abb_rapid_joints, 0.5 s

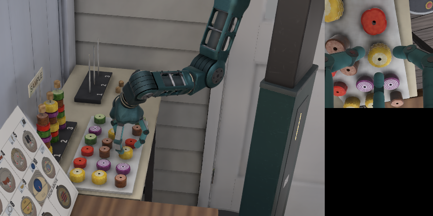R joints -73 12 92 -41 -103 -96, 253 329 54, 0 0 -100, -94 35 0, 50, tips 0 -33 152, 29 17 153, -29 17 153. Torso joints 727. Base. Camera -451 1400 894, 42 -77 -48, -86 -51 6
MoveAbsJ [-73.4,12.2,91.7,-41.3,-102.8,-96.3], vmax, fine, tool0;
g_MoveTo 50.2;
Set_thumb [0.0,-33.2,152.3];
Set_index [29.0,16.8,152.5];
Set_middle [-29.0,16.7,152.5];
Set_torso [727.0];
Set_base [0.0,0.0,0.0];

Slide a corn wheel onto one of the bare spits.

MoveAbsJ [-73.7,12.1,87.1,-40.7,-99.3,-92.9], vmax, fine, tool0;
g_MoveTo 23.7;
Set_thumb [0.0,-24.2,151.6];
Set_index [19.2,11.0,151.0];
Set_middle [-19.4,11.1,151.1];
Set_base [0.1,0.0,0.0];
